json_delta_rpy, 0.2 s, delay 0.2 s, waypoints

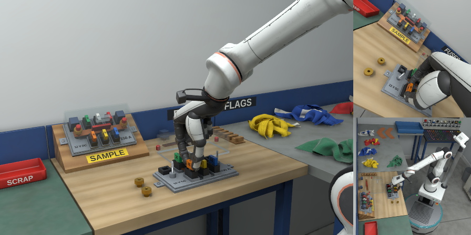R 387 -325 66, -1 0 -100, 58 -81 0, 10, tips 21 45 176, 22 89 177, 10 63 89, -15 60 80, -31 60 72. Base. Camera 310 536 415, 12 -96 -26, -99 -12 -2

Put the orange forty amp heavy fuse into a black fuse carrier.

{"arm": {"position": {"x": -0.6, "y": -0.2, "z": -4.7}, "grip": 0.00, "thumb": {"thumb_x": 1.2, "thumb_y": 13.9, "thumb_z": -3.7}, "index": {"index_x": 1.9, "index_y": -13.0, "index_z": -3.7}, "middle": {"middle_x": 0.0, "middle_y": 0.0, "middle_z": -0.1}, "ring": {"ring_x": -0.3, "ring_y": 0.4, "ring_z": -0.1}, "little": {"little_x": 0.9, "little_y": -0.6, "little_z": 0.7}}, "base": {"forward": 0.0, "left": -0.1, "turn_left": 0.0}}
